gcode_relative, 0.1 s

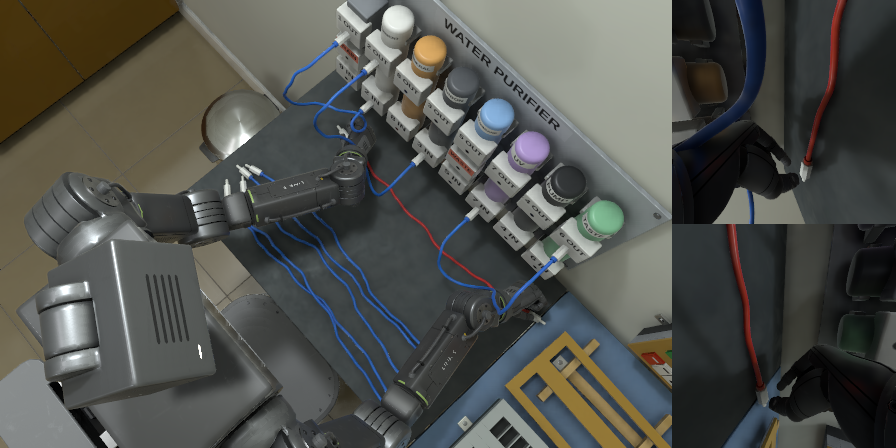R 582 -338 35, 18 -72 -67, 97 25 0, 3, tips 13 28 105, 13 51 106, 6 36 63, -8 34 55, -18 33 50. L 565 205 35, 7 74 -67, -100 9 0, 4, tips 13 -27 104, 13 -51 105, 6 -37 63, -9 -34 56, -18 -33 51. Base. Camera 183 -177 1286, 17 19 -97, 74 -67 0

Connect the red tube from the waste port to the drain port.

T1 G91 G1 X-0.1 Y-0.1 Z-2.2 A0.0 B0.0 C0.0 S13.1
T2 G91 G1 X0.8 Y-0.4 Z-1.9 A0.0 B0.0 C0.0 S14.2
